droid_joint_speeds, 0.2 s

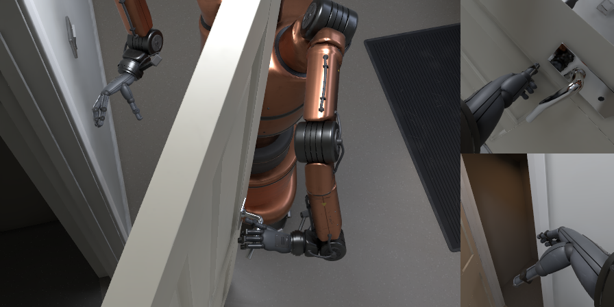R joints 8 32 -3 143 -16 -73 41, 491 -145 1239, 64 62 -45, 76 -58 30, 81, tips 13 -10 103, 18 89 104, 3 90 105, -11 90 102. L joints 19 80 -40 70 -75 -101 32, 525 254 1029, 33 -67 -67, -42 53 -74, 0, tips 55 -79 69, 19 -67 88, 4 -71 93, -11 -66 89. Torso joints 347. Camera 959 401 2470, -39 -20 -90, -52 85 4

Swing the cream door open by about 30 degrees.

[-0.01, -0.02, 0.00, 0.01, 0.02, 0.01, 0.00, 0.00, 0.000, 0.000, 0.000, 0.000, 0.000, 0.000, 0.000, 0.000, 0.000, 0.000, 0.000, 0.000, 0.16, -0.69, 0.22, 0.90, -0.29, 0.07, -0.34, 1.00, 0.000, 0.000, -0.005, 0.000, 0.000, 0.000, 0.000, 0.000, 0.000, 0.000, 0.000, 0.000, -0.005]
